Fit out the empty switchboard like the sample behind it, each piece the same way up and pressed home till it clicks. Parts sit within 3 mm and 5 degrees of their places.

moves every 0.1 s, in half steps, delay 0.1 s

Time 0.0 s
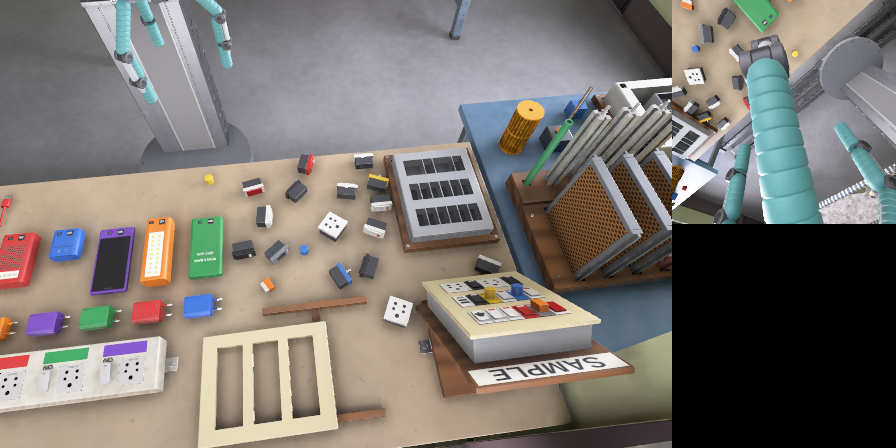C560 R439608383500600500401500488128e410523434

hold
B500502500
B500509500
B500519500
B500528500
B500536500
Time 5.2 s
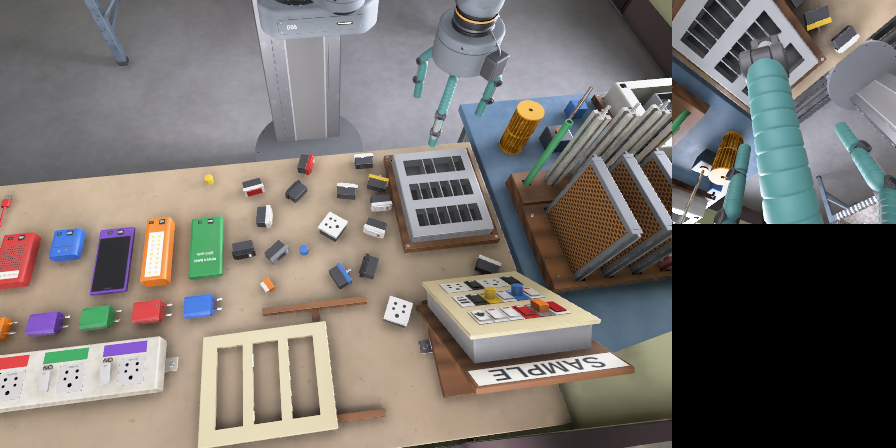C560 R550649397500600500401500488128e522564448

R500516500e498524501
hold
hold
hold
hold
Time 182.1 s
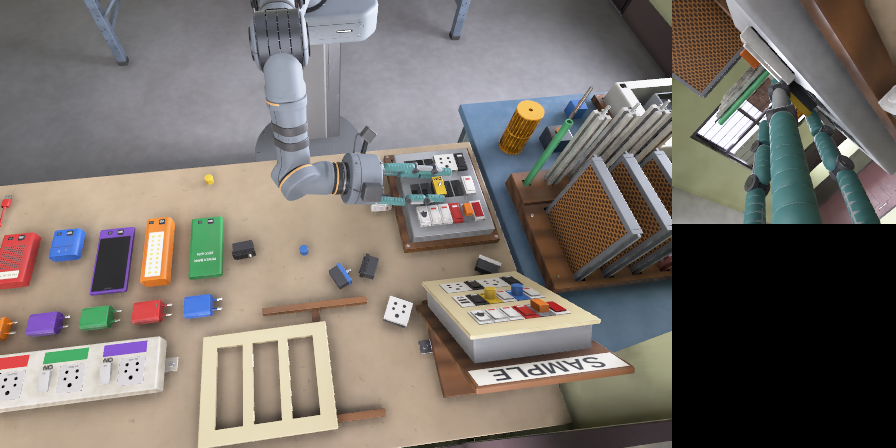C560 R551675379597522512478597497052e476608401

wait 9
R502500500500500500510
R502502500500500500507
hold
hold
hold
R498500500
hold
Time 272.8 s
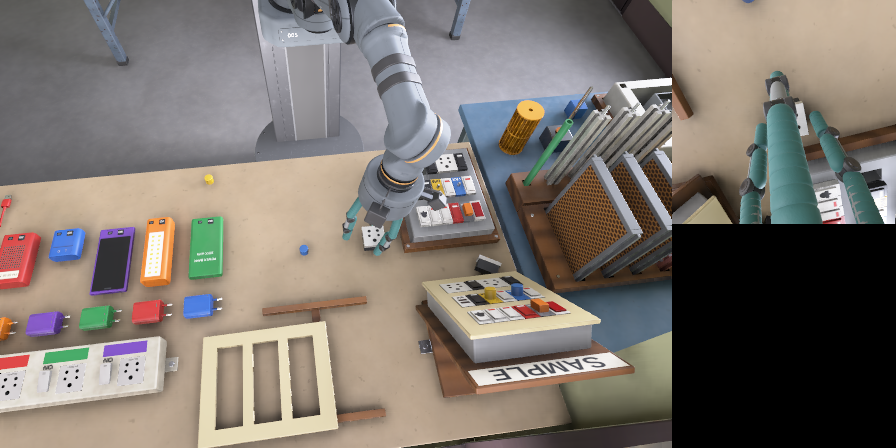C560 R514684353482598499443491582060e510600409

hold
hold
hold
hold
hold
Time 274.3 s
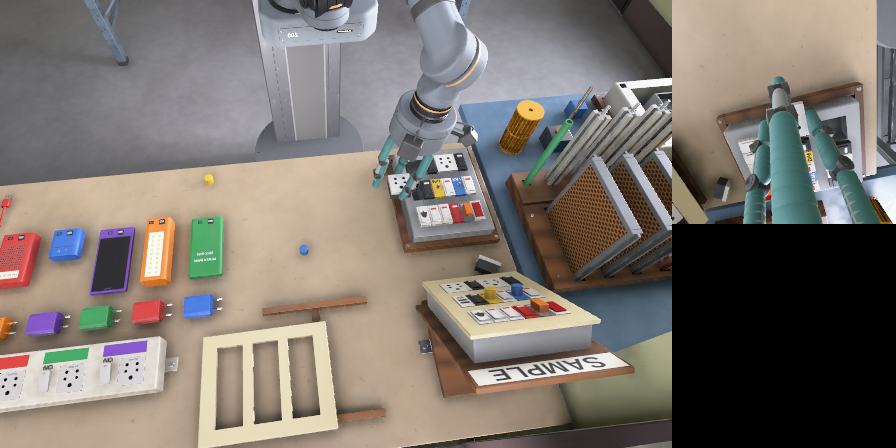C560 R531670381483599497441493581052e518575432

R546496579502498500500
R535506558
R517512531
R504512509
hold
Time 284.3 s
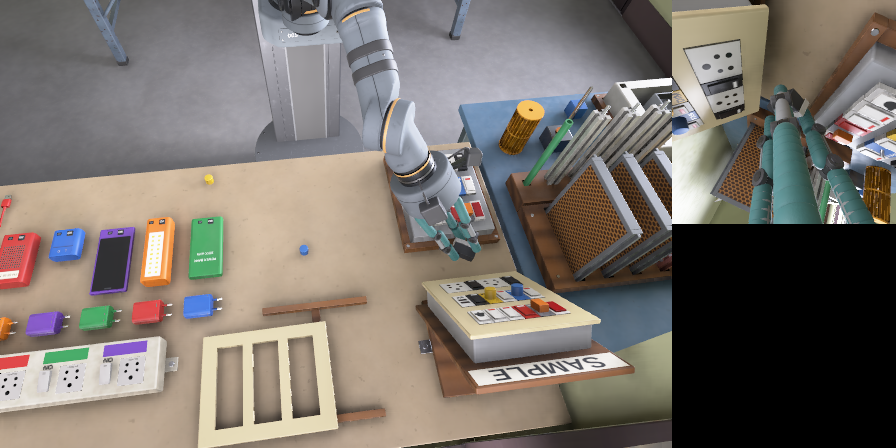C560 R550672341554580474427560534033e494587412

R376532517502496500500
R381534516
R403538515500498500500
R432538510
R466532504
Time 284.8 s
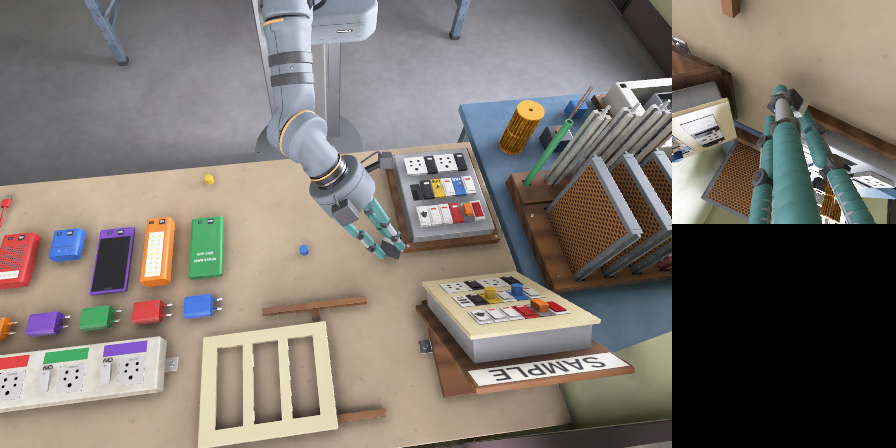C560 R520682346555580476427560532033e476587410

R489522501e485514492
R500514502e491512496
R498508500500500500500e499506498
R500504498
hold
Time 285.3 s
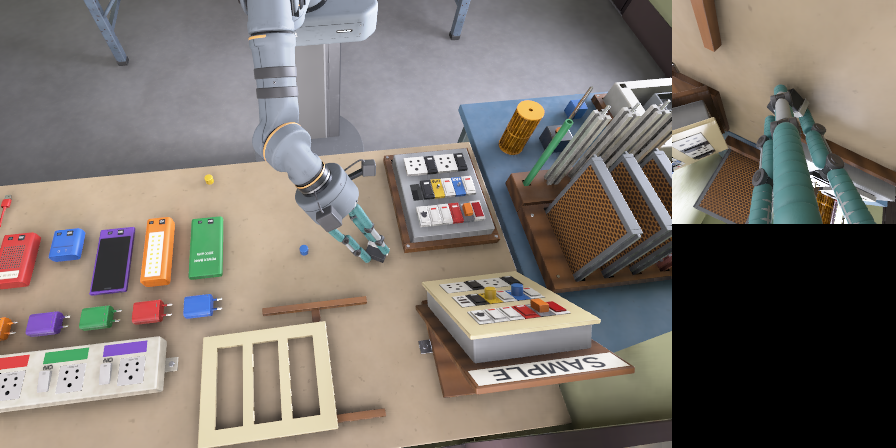C560 R517686346555580476427560532033e474590409

hold
hold
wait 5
R500500500500500500510
R500498500500500500509
hold
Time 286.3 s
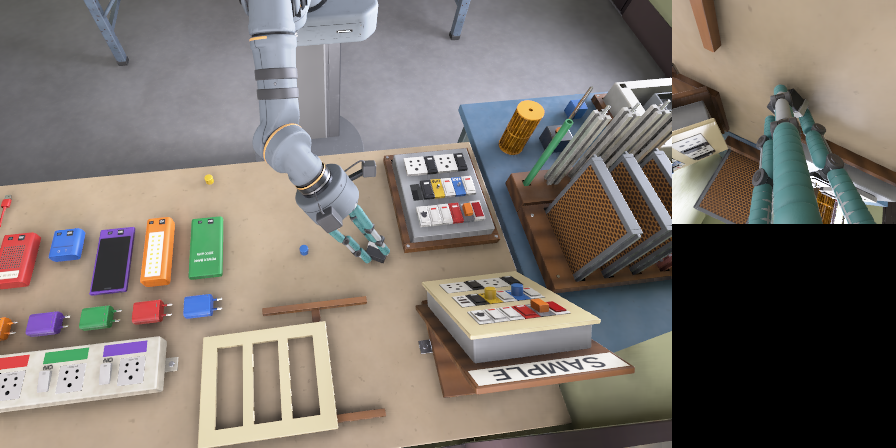C560 R517686346555580476426560532034e474589409

hold
hold
hold
hold
R500474500
R502452500498498501525
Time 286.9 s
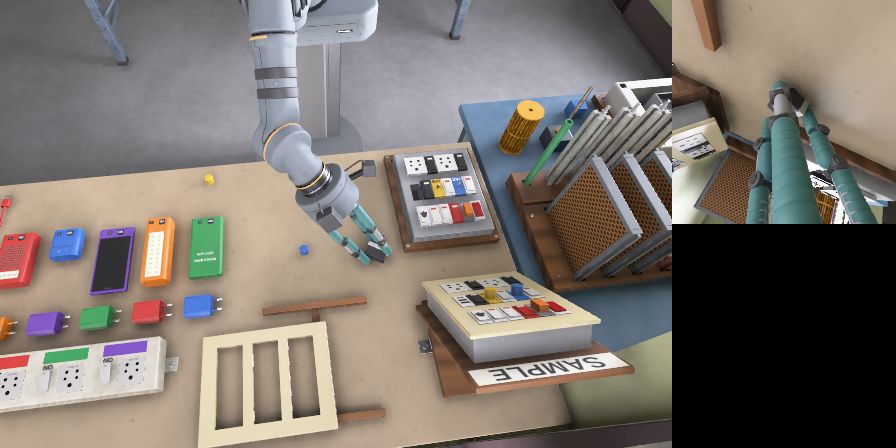C560 R517684346555580476426560532042e474588410

R503462503491484512500
R505486505484468523500
R506498508477450535500
R508498510474438545500
R509496513475430550500
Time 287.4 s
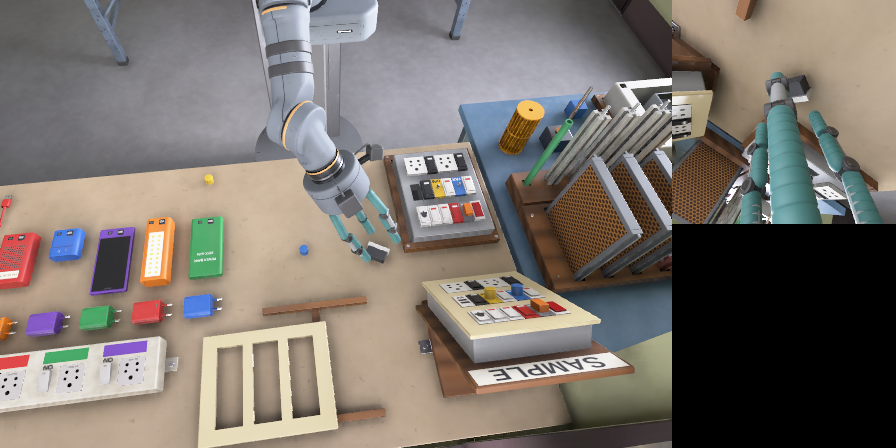C560 R518679348541589480409541494067e481584414

R510498511477428550500
R508500510484424548500
R508500510488422547500
R508502510493422546500
R509504513497424545500
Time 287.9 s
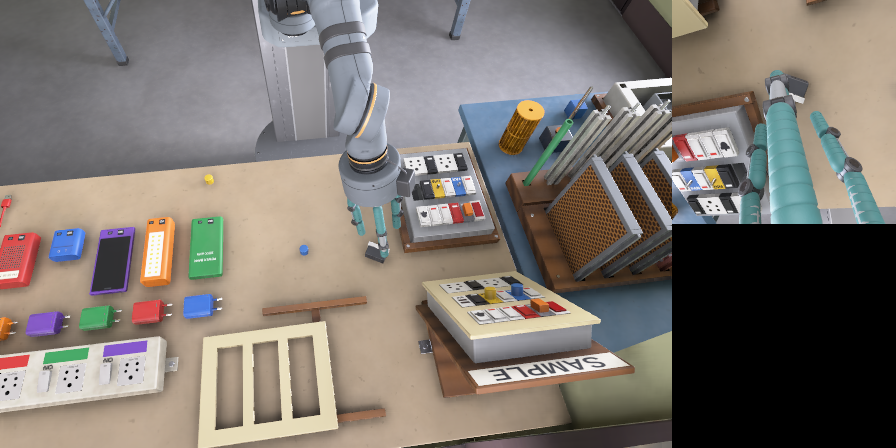C560 R521678351512598485430498429067e495586414

R506504510503438538500
R504502507505452528500
R501502502502474515500
hold
hold
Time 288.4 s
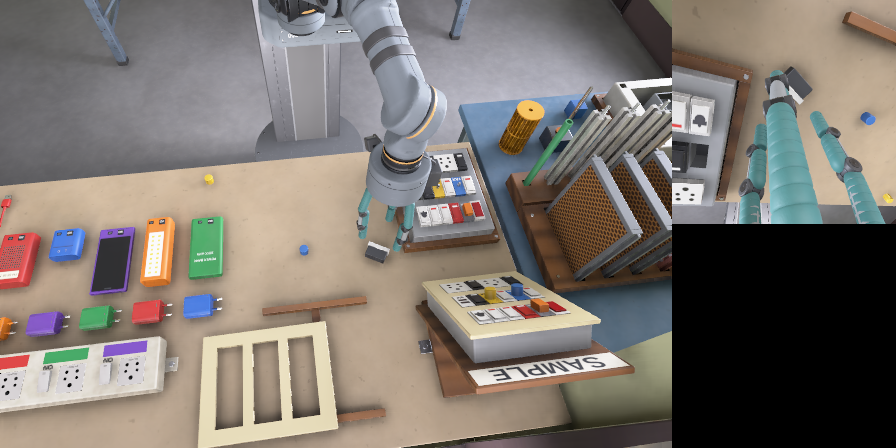C560 R522679352495599488462488408067e504590413

hold
hold
hold
R500514500
R502530499500502500500
R502538499
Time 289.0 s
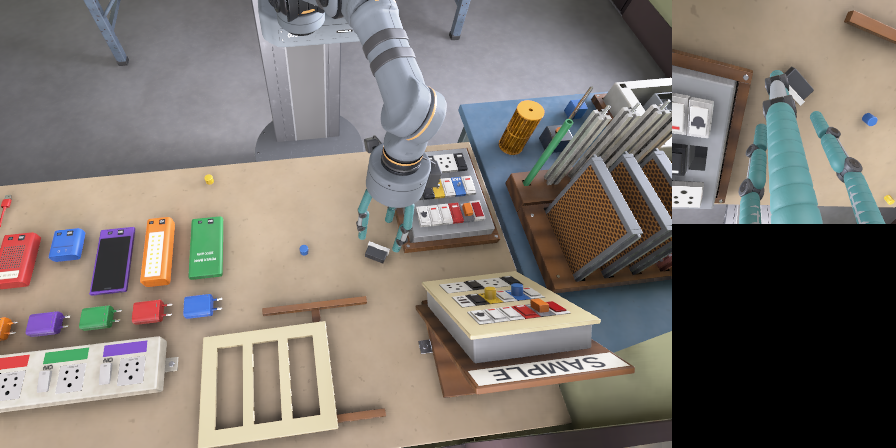C560 R522682352495599489461488409067e504592412

R500536498
R498524500
R500512500500500500477
hold
R500502500
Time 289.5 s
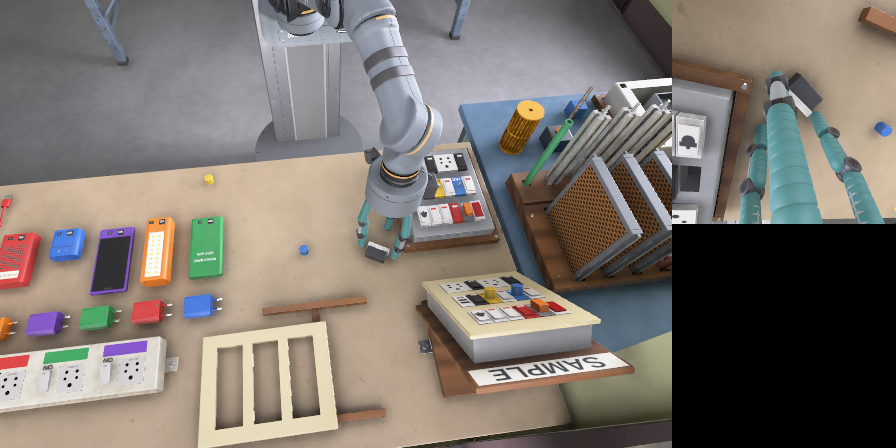C560 R522688352495599489461488409059e505594411

hold
hold
R500502500
hold
hold
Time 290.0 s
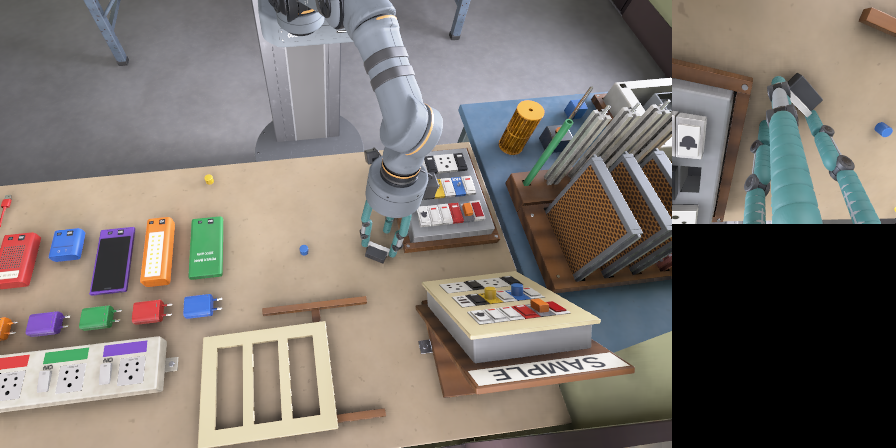C560 R522687352495599488461487409052e505594411

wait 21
R500500500
R500490500
R501476502501502496500
R506470508502510484500
R512472517505520470500
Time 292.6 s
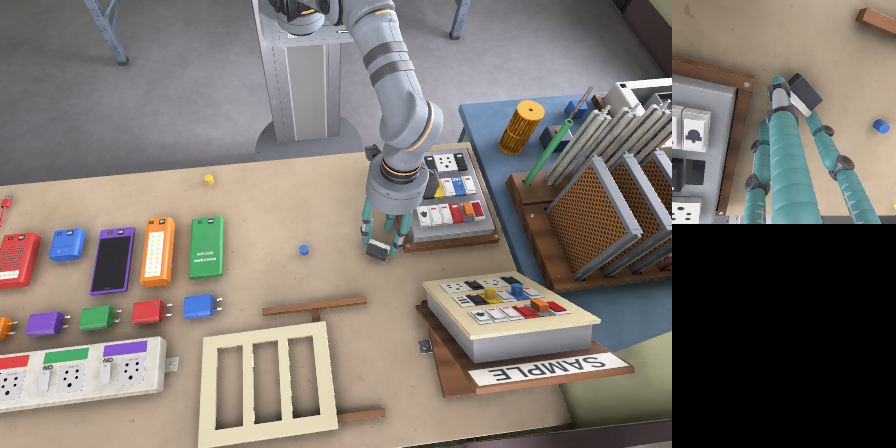C560 R523684353499599489457490410052e503591412

R519472530512530453500
R528472538519536441500
R529468540524540436500
R528466538529538435500
R528464538534536436500
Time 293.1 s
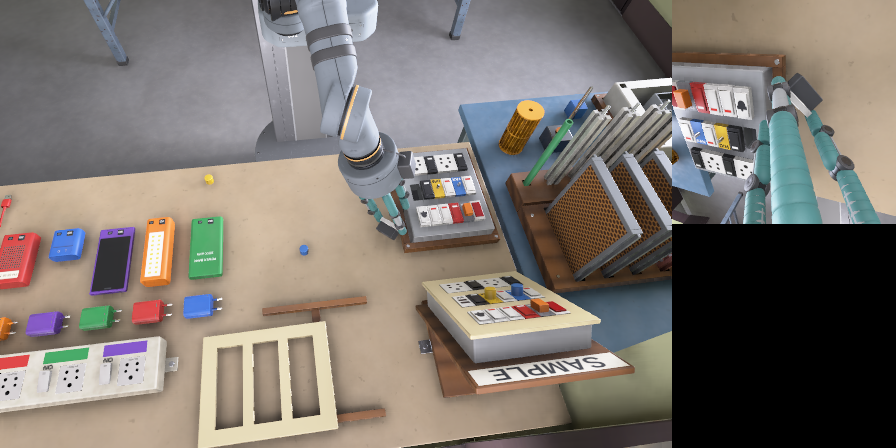C560 R530676362546589498435532431052e484583415

R528464538538534437500
R529464540542530438500
R527466540546526439500
R526478537549520442500
R522490536551516445500
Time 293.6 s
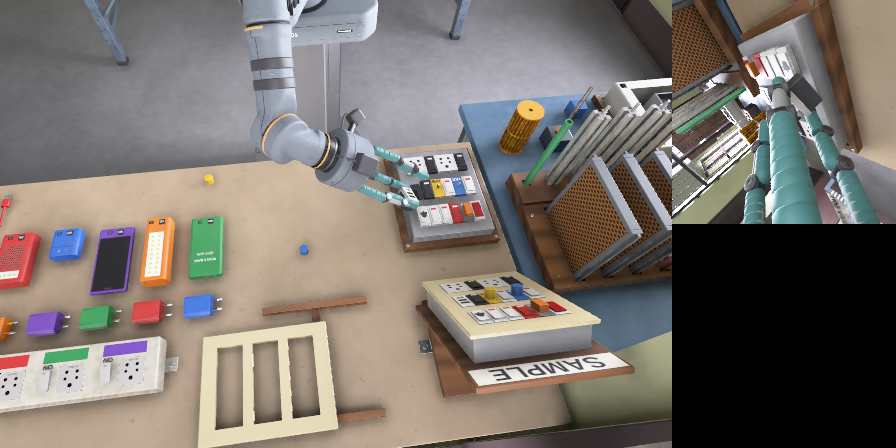C560 R537668373586550508454584471052e470591410

R518498529545510453500
R511502521533506465500
R507508512519502480500
R503510505
hold
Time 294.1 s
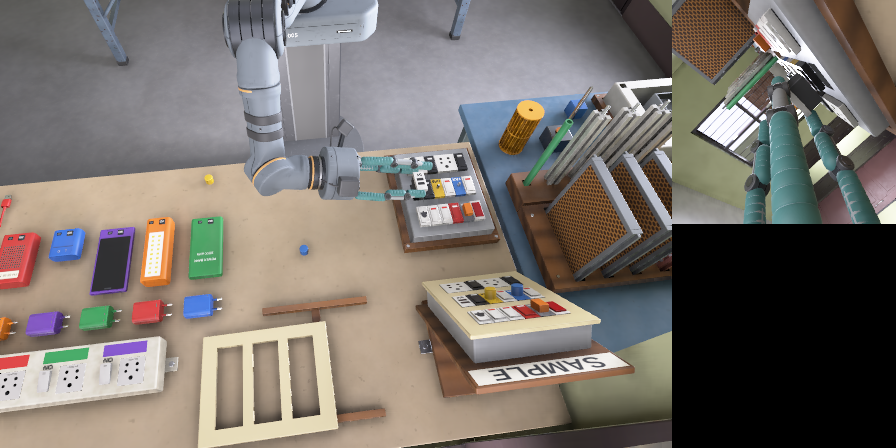C560 R540669378597522512479598496052e467605403

hold
hold
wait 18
R502502500
R502506500
R502508500
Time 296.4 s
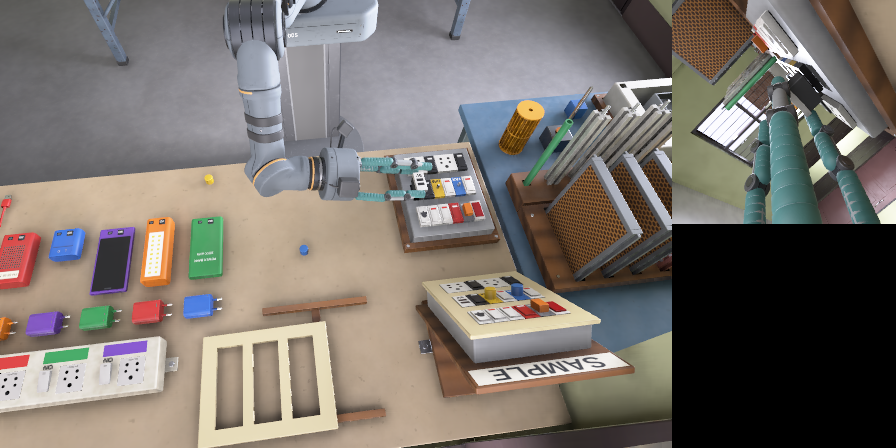C560 R540669378597522512478598496052e467605403

R500510500
R498510500
R498510500
R500510500
R502510500
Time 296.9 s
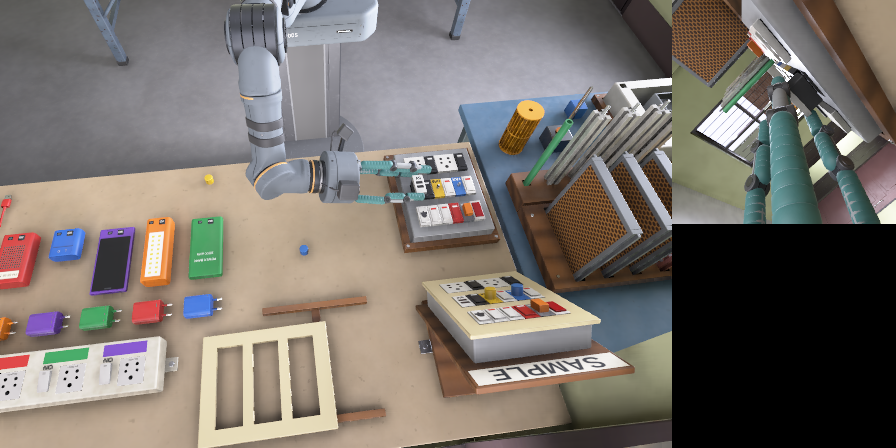C560 R540672378597522512478598496052e467608402

R502510499
R502510499
R502512500
R502508500500502500500
R502504500
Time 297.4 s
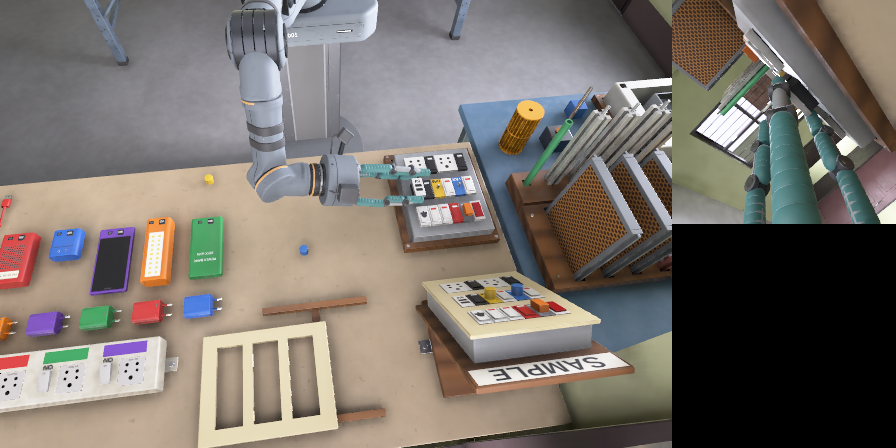C560 R540675378597522512478598496052e467609402

hold
hold
hold
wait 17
R502502500500500500510
R502502500500500500507
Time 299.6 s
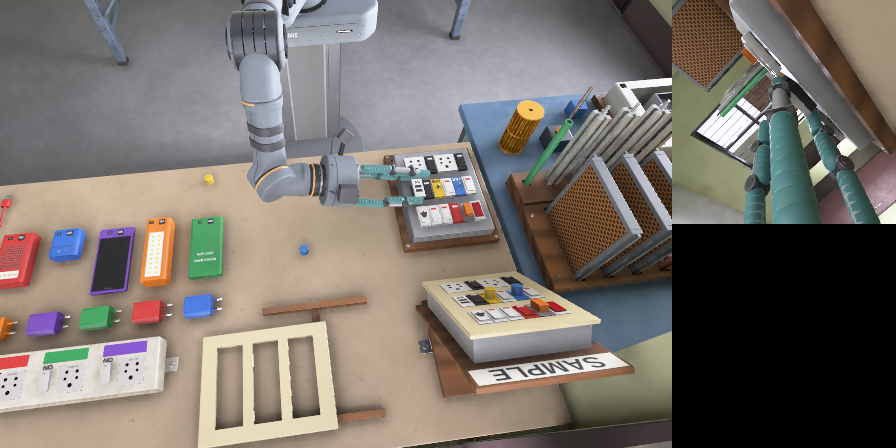C560 R540675378597522511478597496052e467609402

hold
hold
hold
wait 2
R500486500
R497472497500500502470
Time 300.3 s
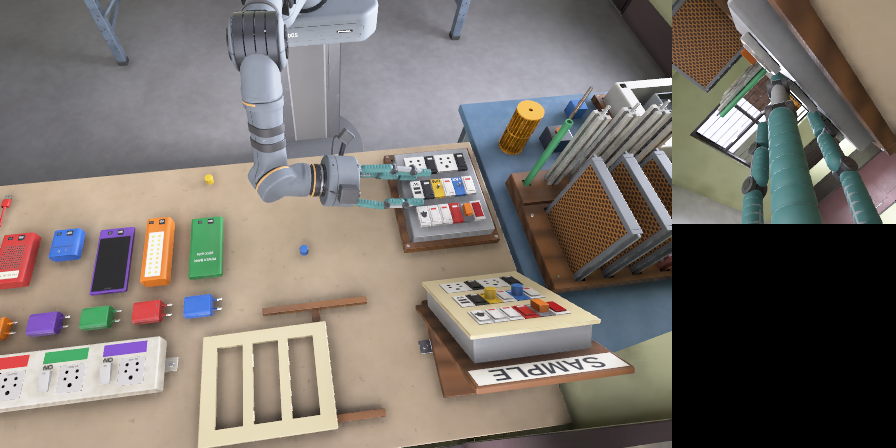C560 R540675378597522511478597496059e467608402

R476478488498500516500
R452492476496498532500
R425502461494498550500
R408506448492500564500
R399508444491500570500
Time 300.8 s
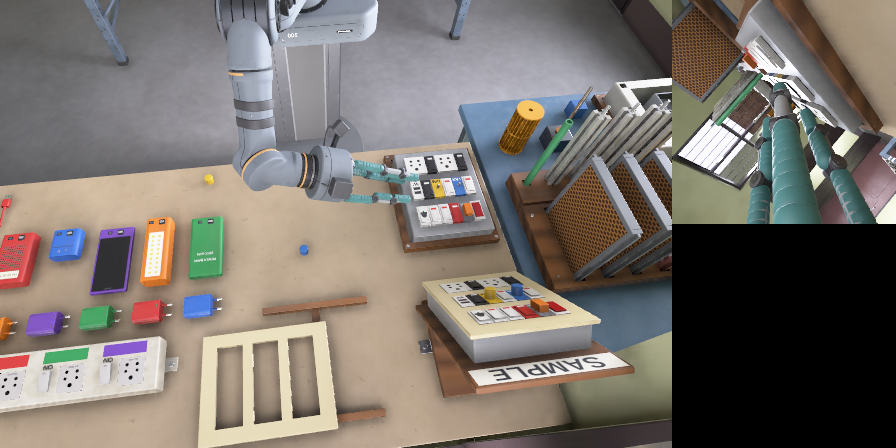C560 R528672371586549511451587493030e464594408

R397512441490500572500
R395518441490500572500
R395522443490500572500
R393524442490500572500
R397524443489502569500
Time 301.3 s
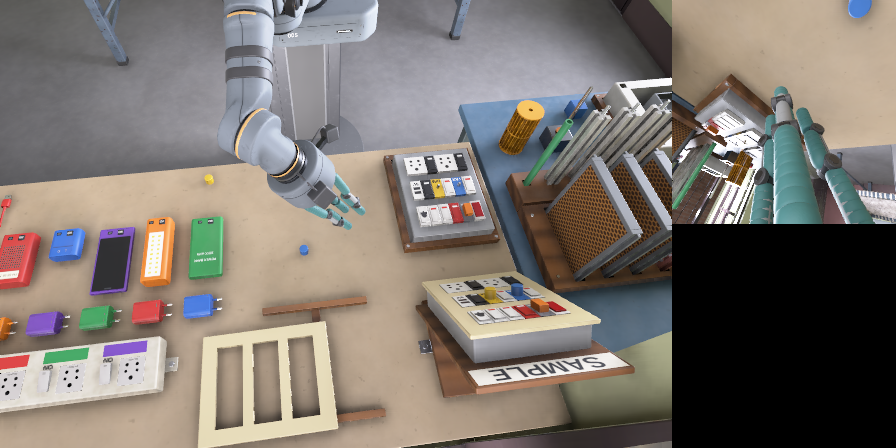C560 R499675356538592505409539488029e471591408

R415522452492502558500
R438518466493500544500
R466512481496500526500
R489506495
hold
